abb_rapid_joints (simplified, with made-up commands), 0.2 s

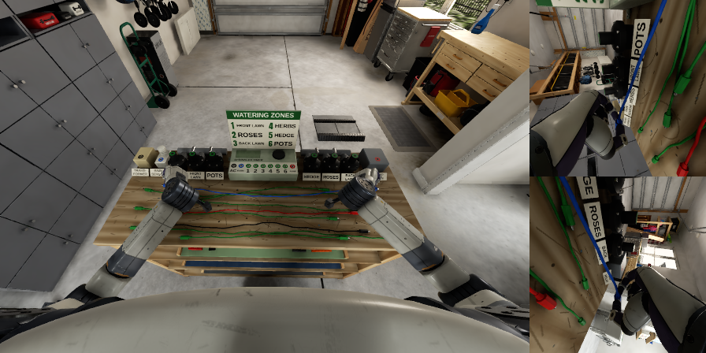R joints 9 42 -30 118 -19 -95 16, 475 -398 978, -4 -79 -62, 100 -4 0, 2, tips 18 35 106, 20 59 109, 6 46 62, -10 44 55, -22 43 50. L joints 5 33 -24 120 -24 -86 3, 493 356 980, 10 78 -62, -99 12 -1, 3, tips 19 -33 108, 18 -56 109, 7 -45 62, -10 -43 55, -22 -42 50. Torso joints 820. Base. Head 0 53. Camera 124 0 1523, 60 0 -80, 0 -100 0
T_ROB_R: MoveAbsJ [8.9,42.3,-29.6,118.4,-19.1,-94.5,15.9], v10, fine, tool0;
T_ROB_R: g_MoveTo 2.2;
T_ROB_R: Set_thumb [17.5,35.3,106.3];
T_ROB_R: Set_index [19.6,59.3,108.7];
T_ROB_R: Set_middle [6.5,45.8,61.5];
T_ROB_R: Set_ring [-10.4,43.9,55.2];
T_ROB_R: Set_little [-22.3,42.6,49.7];
T_ROB_L: MoveAbsJ [5.0,32.6,-24.0,119.8,-24.4,-86.1,3.3], v10, fine, tool0;
T_ROB_L: g_MoveTo 3.0;
T_ROB_L: Set_thumb [19.4,-32.7,107.5];
T_ROB_L: Set_index [18.3,-56.3,109.2];
T_ROB_L: Set_middle [6.7,-45.0,62.1];
T_ROB_L: Set_ring [-10.0,-43.4,55.2];
T_ROB_L: Set_little [-22.4,-42.4,50.3];
Set_torso [820.1];
Set_base [0.0,0.0,0.0];
Set_head [-0.1,53.0];

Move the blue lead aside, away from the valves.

T_ROB_R: MoveAbsJ [0.4,48.6,-25.5,122.5,-17.4,-90.8,19.7], v300, fine, tool0;
T_ROB_R: g_MoveTo 0.0;
T_ROB_R: Set_thumb [19.5,49.9,98.5];
T_ROB_R: Set_index [21.1,44.0,99.6];
T_ROB_R: Set_middle [6.5,44.8,62.5];
T_ROB_R: Set_ring [-10.4,42.9,55.2];
T_ROB_R: Set_little [-21.3,41.6,50.7];
T_ROB_L: MoveAbsJ [2.9,28.2,-27.8,122.1,-32.3,-93.2,5.2], v300, fine, tool0;
T_ROB_L: g_MoveTo 0.0;
T_ROB_L: Set_thumb [20.4,-58.7,88.5];
T_ROB_L: Set_index [25.3,-29.3,85.2];
T_ROB_L: Set_middle [6.8,-45.1,61.6];
T_ROB_L: Set_ring [-10.1,-43.6,55.0];
T_ROB_L: Set_little [-21.8,-42.9,50.1];
Set_base [0.0,0.1,0.0];
